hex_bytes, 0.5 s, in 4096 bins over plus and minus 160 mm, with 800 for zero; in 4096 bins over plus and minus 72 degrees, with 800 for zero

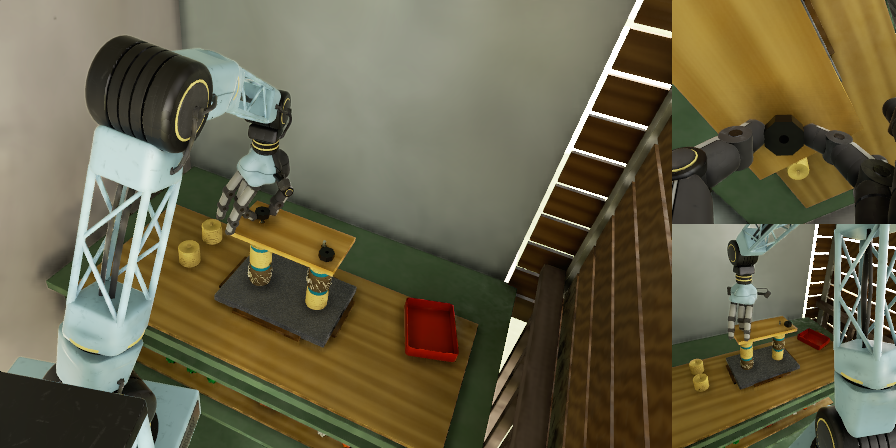R -86 788 981, -1 100 0, -86 -1 -52, 29, tips 0 -27 176, 30 95 176, 0 25 178, -30 94 176. Camera 1062, 8 64 77, 99 -12 0

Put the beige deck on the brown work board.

7417B976F800800800E72800800800800800800800800800800800800
